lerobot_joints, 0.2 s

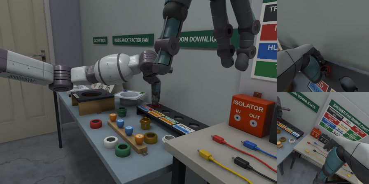R joints 41 108 10 132 91 -66 48, 551 -369 356, 0 0 -100, 100 0 0, 119, tips 21 -14 152, 30 130 154, 6 130 155. L joints 93 31 -57 85 25 -102 86, 902 228 75, 4 -1 -100, -63 -77 -2, 34, tips 21 -35 152, 30 -88 154, 5 -89 154. Torso joints 384. Base. Camera 332 -561 379, 49 83 -25, 86 -50 1
{"right_j1.pos": 41.2, "right_j2.pos": 108.4, "right_j3.pos": 9.6, "right_j4.pos": 131.9, "right_j5.pos": 90.5, "right_j6.pos": -65.6, "right_j7.pos": 47.6, "right_grip.pos": 100, "right_thumb_x.pos": 21.3, "right_thumb_y.pos": -13.6, "right_thumb_z.pos": 151.9, "right_index_x.pos": 29.9, "right_index_y.pos": 129.6, "right_index_z.pos": 153.6, "right_middle_x.pos": 5.7, "right_middle_y.pos": 130.3, "right_middle_z.pos": 154.5, "left_j1.pos": 93.1, "left_j2.pos": 30.7, "left_j3.pos": -57.0, "left_j4.pos": 84.6, "left_j5.pos": 24.9, "left_j6.pos": -101.9, "left_j7.pos": 86.0, "left_grip.pos": 28, "left_thumb_x.pos": 20.7, "left_thumb_y.pos": -34.5, "left_thumb_z.pos": 151.7, "left_index_x.pos": 30.2, "left_index_y.pos": -88.1, "left_index_z.pos": 154.3, "left_middle_x.pos": 5.5, "left_middle_y.pos": -88.8, "left_middle_z.pos": 154.1, "t1.pos": 383.5, "forward.pos": 0.0, "left.pos": 0.0, "turn_left.pos": 0.0}

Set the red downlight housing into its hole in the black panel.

{"right_j1.pos": 41.3, "right_j2.pos": 108.3, "right_j3.pos": 9.6, "right_j4.pos": 132.0, "right_j5.pos": 90.5, "right_j6.pos": -65.7, "right_j7.pos": 47.6, "right_grip.pos": 100, "right_thumb_x.pos": 21.2, "right_thumb_y.pos": -13.5, "right_thumb_z.pos": 151.9, "right_index_x.pos": 30.0, "right_index_y.pos": 129.5, "right_index_z.pos": 153.6, "right_middle_x.pos": 5.7, "right_middle_y.pos": 130.2, "right_middle_z.pos": 154.5, "left_j1.pos": 93.1, "left_j2.pos": 30.6, "left_j3.pos": -57.2, "left_j4.pos": 84.9, "left_j5.pos": 24.6, "left_j6.pos": -102.2, "left_j7.pos": 86.2, "left_grip.pos": 41, "left_thumb_x.pos": 22.3, "left_thumb_y.pos": -20.5, "left_thumb_z.pos": 153.4, "left_index_x.pos": 30.2, "left_index_y.pos": -90.8, "left_index_z.pos": 154.5, "left_middle_x.pos": 5.5, "left_middle_y.pos": -90.7, "left_middle_z.pos": 154.1, "t1.pos": 383.6, "forward.pos": -0.1, "left.pos": -0.1, "turn_left.pos": 0.0}
